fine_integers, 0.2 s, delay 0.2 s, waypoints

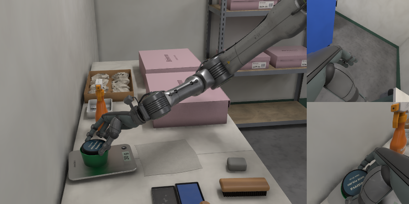R 574 -758 81, 71 -19 -67, -26 -97 0, 55, tips 18 6 148, 18 104 149, 8 53 75, -12 51 67, -26 50 60. L 599 517 271, 75 -19 -63, -8 -98 19, 114, tips 18 13 147, 25 -124 148, 5 -124 149, -15 -125 145, -33 -123 122. Camera 1180 -6 650, -71 -58 -41, -63 78 -2
57444,-75824,8062,27604,-3660,12182,5482,1829,587,14775,1798,10370,14933,750,5327,7481,-1237,5071,6699,-2621,4979,6044,59901,51666,27088,26622,59,12274,11420,1790,1258,14702,2510,-12407,14843,476,-12448,14911,-1495,-12530,14465,-3344,-12295,12239

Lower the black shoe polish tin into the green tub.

57405,-75800,8053,27588,-3554,12206,5804,1841,431,14774,1804,10571,14930,751,5198,7580,-1263,5103,6691,-2538,4903,6044,59931,51666,27076,26611,61,12286,11420,1789,1258,14702,2510,-12407,14843,476,-12448,14911,-1495,-12530,14465,-3344,-12295,12239
